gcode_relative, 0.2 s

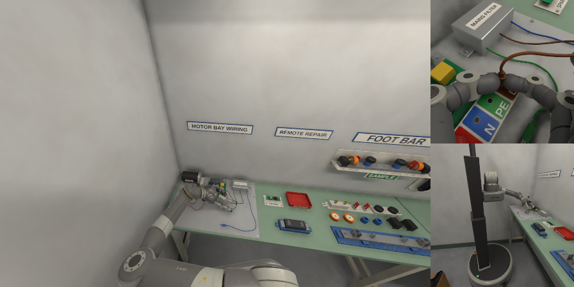R 590 7 892, 23 -83 -51, -96 -26 0, 4, tips 0 -15 159, 30 94 176, 0 12 162, -30 102 174. Base. Camera 26 146 1741, 80 -10 -60, -12 -99 0

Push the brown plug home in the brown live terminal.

G91 G1 X-0.2 Y0.3 Z-1.4 A0.0 B0.0 C0.0 S0.0
